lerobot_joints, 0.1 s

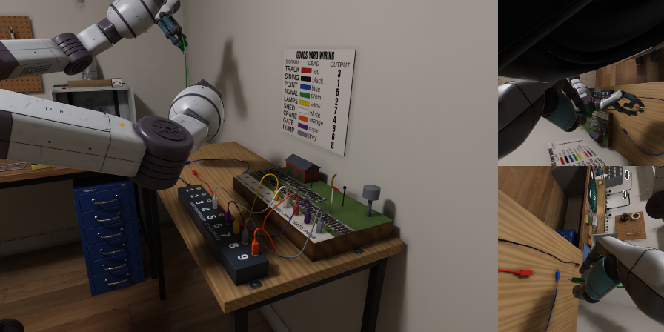R joints 97 1 -71 70 101 -59 -107, 735 369 130, 40 57 -72, -83 55 -3, 18, tips 21 31 153, 23 85 155, 9 54 92. L joints 116 55 -50 66 127 -113 -113, 741 427 472, 41 -41 -82, 71 71 0, 0, tips 19 -45 153, 29 -69 155, 9 -56 78. Torso joints 430. Base. Camera 417 -832 445, 41 85 -33, 90 -43 1
{"right_j1.pos": 96.9, "right_j2.pos": 0.9, "right_j3.pos": -70.8, "right_j4.pos": 70.0, "right_j5.pos": 100.7, "right_j6.pos": -58.6, "right_j7.pos": -107.1, "right_grip.pos": 15, "right_thumb_x.pos": 21.5, "right_thumb_y.pos": 31.3, "right_thumb_z.pos": 153.2, "right_index_x.pos": 23.0, "right_index_y.pos": 84.5, "right_index_z.pos": 154.8, "right_middle_x.pos": 8.8, "right_middle_y.pos": 54.3, "right_middle_z.pos": 92.5, "left_j1.pos": 116.4, "left_j2.pos": 54.9, "left_j3.pos": -50.4, "left_j4.pos": 66.2, "left_j5.pos": 126.8, "left_j6.pos": -113.2, "left_j7.pos": -113.3, "left_grip.pos": 0, "left_thumb_x.pos": 19.2, "left_thumb_y.pos": -44.8, "left_thumb_z.pos": 152.7, "left_index_x.pos": 28.8, "left_index_y.pos": -69.1, "left_index_z.pos": 155.2, "left_middle_x.pos": 8.7, "left_middle_y.pos": -55.7, "left_middle_z.pos": 78.3, "t1.pos": 430.3, "forward.pos": 0.0, "left.pos": 0.0, "turn_left.pos": 0.0}

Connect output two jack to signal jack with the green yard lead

{"right_j1.pos": 96.9, "right_j2.pos": 0.3, "right_j3.pos": -70.7, "right_j4.pos": 68.9, "right_j5.pos": 100.8, "right_j6.pos": -58.8, "right_j7.pos": -107.7, "right_grip.pos": 12, "right_thumb_x.pos": 21.4, "right_thumb_y.pos": 35.3, "right_thumb_z.pos": 153.2, "right_index_x.pos": 23.0, "right_index_y.pos": 81.5, "right_index_z.pos": 154.8, "right_middle_x.pos": 8.9, "right_middle_y.pos": 54.4, "right_middle_z.pos": 92.3, "left_j1.pos": 116.4, "left_j2.pos": 54.9, "left_j3.pos": -50.4, "left_j4.pos": 66.1, "left_j5.pos": 126.8, "left_j6.pos": -113.2, "left_j7.pos": -113.3, "left_grip.pos": 0, "left_thumb_x.pos": 24.1, "left_thumb_y.pos": -65.6, "left_thumb_z.pos": 145.8, "left_index_x.pos": 28.8, "left_index_y.pos": -47.2, "left_index_z.pos": 146.0, "left_middle_x.pos": 8.7, "left_middle_y.pos": -55.7, "left_middle_z.pos": 78.2, "t1.pos": 430.3, "forward.pos": -0.1, "left.pos": -0.1, "turn_left.pos": 0.0}
